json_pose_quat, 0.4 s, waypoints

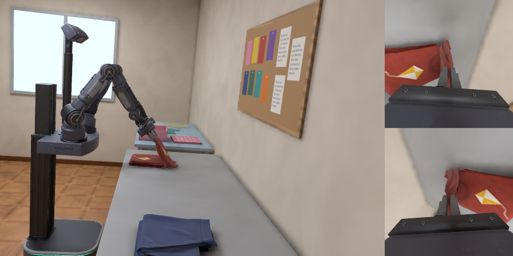R 562 -57 190, 63 17 -75, -76 0 -64, 7. L 562 102 189, 63 -17 -76, 77 0 64, 7. Base. Camera 561 -2178 642, 11 98 -16, 99 -10 10
{"right": {"position": [0.562, -0.057, 0.190], "rotation": [0.299, -0.683, 0.641, -0.184], "gripper": 0.007}, "left": {"position": [0.562, 0.102, 0.189], "rotation": [0.296, 0.685, 0.640, 0.182], "gripper": 0.007}, "base": [0.000, 0.000, 0.000]}

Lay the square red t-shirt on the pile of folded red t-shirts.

{"right": {"position": [0.437, -0.058, 0.095], "rotation": [0.344, -0.667, 0.618, -0.232]}, "left": {"position": [0.436, 0.101, 0.096], "rotation": [0.343, 0.669, 0.617, 0.233]}}
